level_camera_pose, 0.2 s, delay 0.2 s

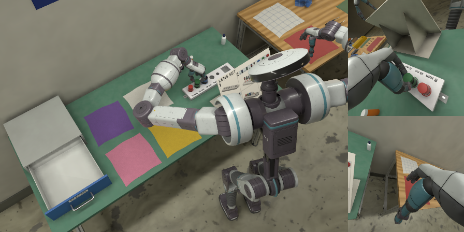R 745 1460 1403, 0 100 0, -14 0 99, 119, tips 21 -14 152, 30 130 154, 6 130 155. L 77 1653 1319, 0 100 0, -100 0 1, 18, tips 22 -32 153, 23 -84 155, 9 -56 78. Base. Camera 1742, -4 85 53, 100 5 0
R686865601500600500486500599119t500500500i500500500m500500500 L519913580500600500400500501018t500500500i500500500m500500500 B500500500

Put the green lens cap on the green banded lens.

L519914580500600500400500501002t501493499i501506499
